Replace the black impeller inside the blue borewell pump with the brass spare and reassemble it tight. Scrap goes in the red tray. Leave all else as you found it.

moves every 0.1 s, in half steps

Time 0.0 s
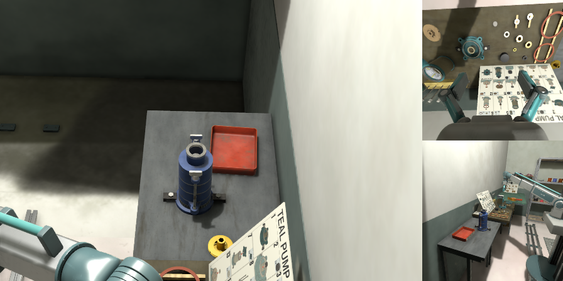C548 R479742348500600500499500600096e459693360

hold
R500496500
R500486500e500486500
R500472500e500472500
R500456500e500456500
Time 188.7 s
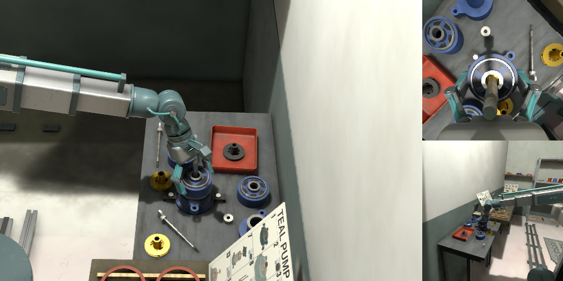C548 R501805492530591470429500429087e460747506

R497522501
R497512501
hold
hold
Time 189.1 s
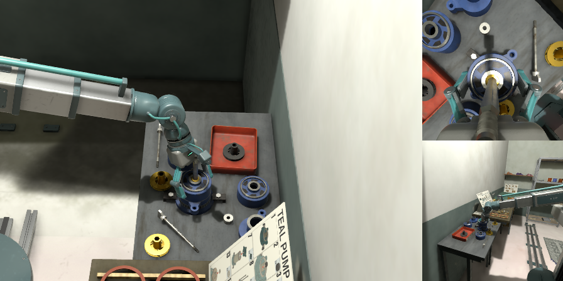C548 R501808492530591471429500429087e460750506

R500502500500500500510
hold
hold
hold
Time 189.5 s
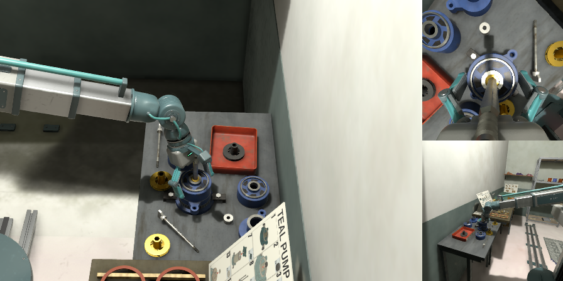C548 R501809492530591470429500429096e460750506

R500498500
R500490500
R500478500
R500458500
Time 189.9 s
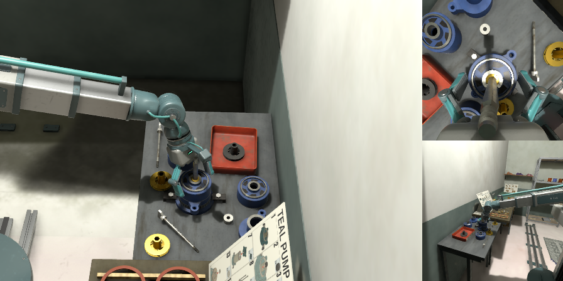C548 R501807492530591470429500429096e460749506

R496442502
R480430513
R462428523499500502460
R443432526500500500460
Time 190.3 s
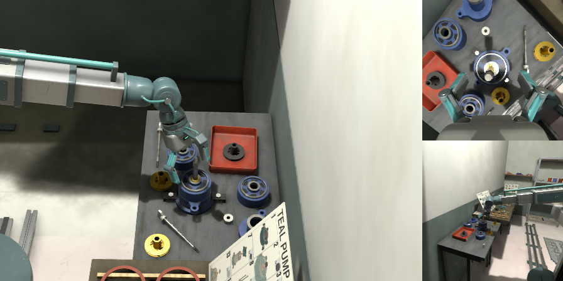C548 R497794494530591470429500429096e457739508

R430444517500500500460
R422468495502500501460
R424494470502500501460
R431520441501500503469
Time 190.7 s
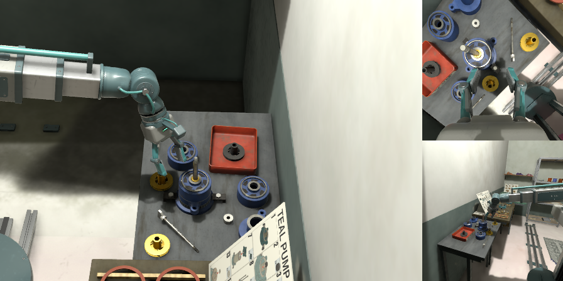C548 R484789493530591471429500429048e444733507

R438536418
R455544400
R473546390
R491546388500502500500
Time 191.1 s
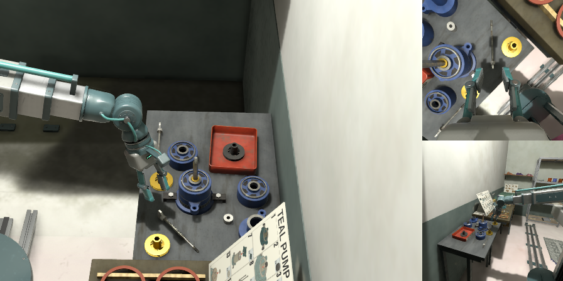C548 R476797475529591471429500429039e436738494

R501544387
R507540396
R508538410500500500500
R505532439
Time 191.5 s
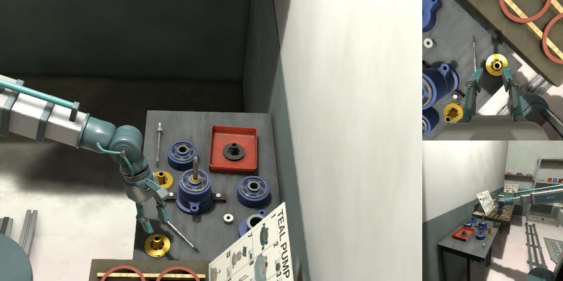C548 R477804457529591471429500430039e437744478

R503526466
R502516485
hold
hold
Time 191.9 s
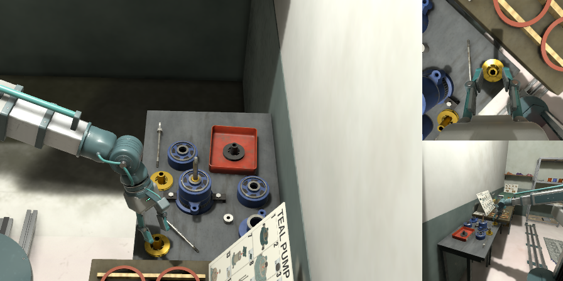C548 R477807455529591471429500429039e437747474

hold
R500508500
R500518500
R501534498
R502544497
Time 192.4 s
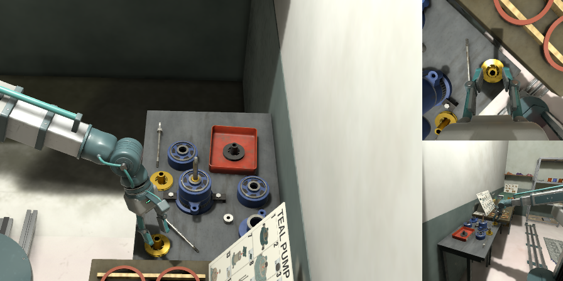C548 R477810454529591471429500430039e438750474

R502542497
R501532498
R500516500
hold
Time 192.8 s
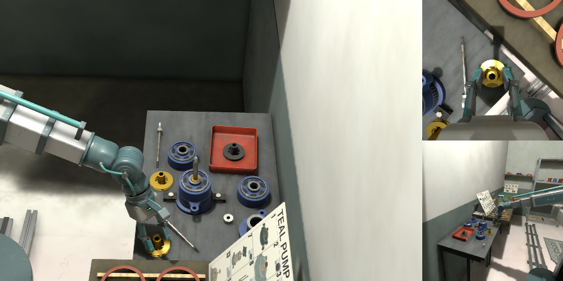C548 R478816454529591471429500430039e438755474

hold
R500500500500500500461
hold
hold
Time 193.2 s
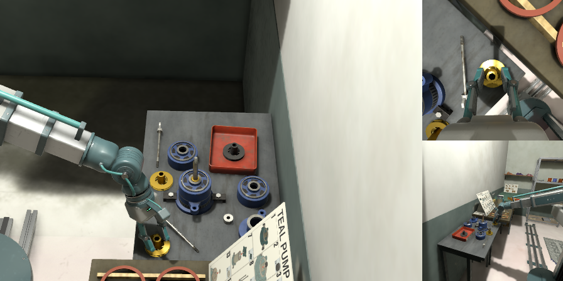C548 R477816454529591471429500430030e438755474

hold
hold
hold
hold
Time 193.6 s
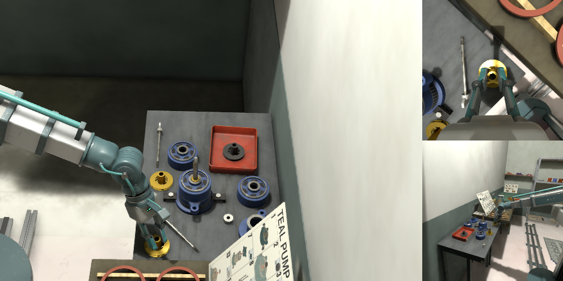C548 R477816454529591471429500430020e438755474

R500488500
R500476500
R500466500
R500466500
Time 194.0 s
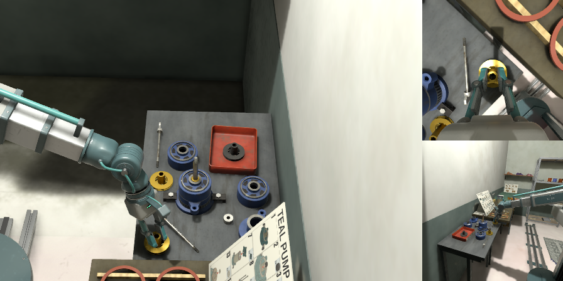C548 R478813454529591471429500430020e438752474

R499474502
hold
hold
hold
hold
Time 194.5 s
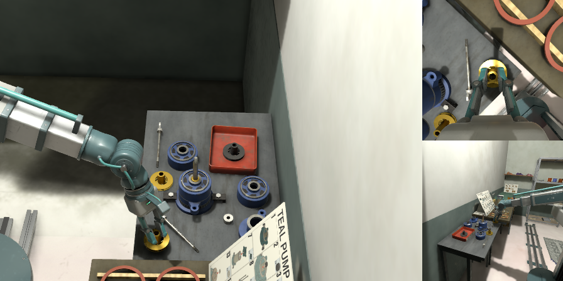C548 R477810454529591471429500430020e438750474

R502490504
R506478509
R513454520
R518434531
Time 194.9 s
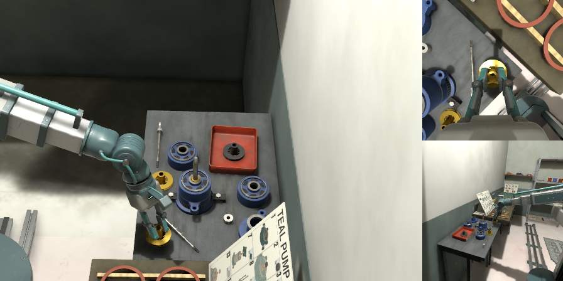C548 R479805456529591471429500430020e439747475

R524412541
R529398547
R530392553
R532392554
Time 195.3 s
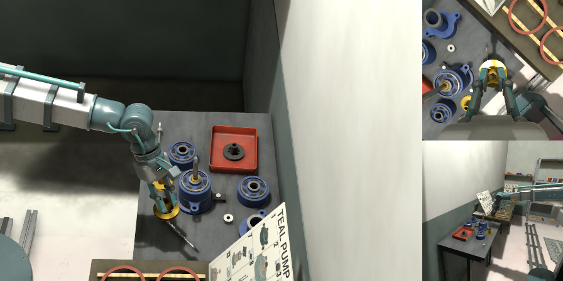C548 R483790464529591471429500430020e443733482

R537396561
R542406567
R548426581
R555448589500498500500
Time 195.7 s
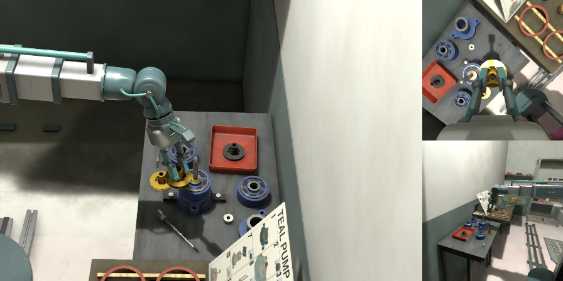C548 R492772477529591471429500430020e449719492

R555472589
R550492582
R536506559
R523510538
